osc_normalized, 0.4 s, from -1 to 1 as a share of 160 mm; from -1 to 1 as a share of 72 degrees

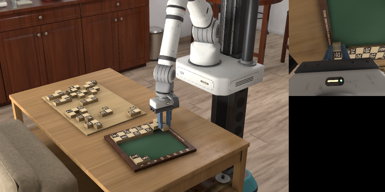R 495 214 45, 0 0 -100, 99 -14 0, 26. Base. Camera 1389 1277 835, -54 -72 -43, -80 60 -2

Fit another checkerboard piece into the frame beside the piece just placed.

[-0.001, -0.007, -0.061, 0.000, 0.000, 0.000, 0.70, 0.000, 0.000, 0.000]
